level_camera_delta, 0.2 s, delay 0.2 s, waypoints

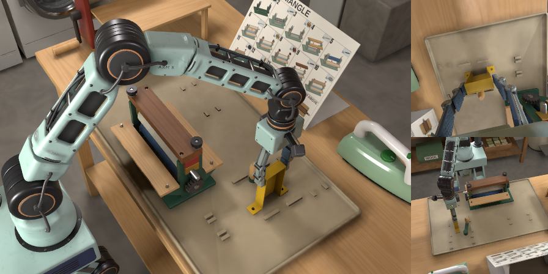R 170 974 748, 0 100 0, -79 0 -62, 73. Base. Camera 1112, 0 75 66, 100 0 0

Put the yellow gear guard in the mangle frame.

R500499500500500500485 B500500500
